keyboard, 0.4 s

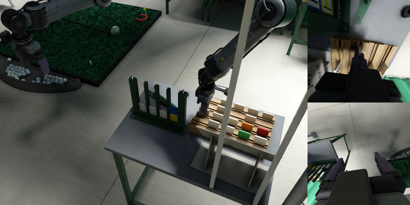R -512 665 858, 0 100 0, -90 0 43, 94. L 184 940 847, 0 100 -1, 48 1 88, 5. Base. Camera 1022, -4 72 69, 100 6 0

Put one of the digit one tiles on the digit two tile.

L> a20 r65 w1 x5
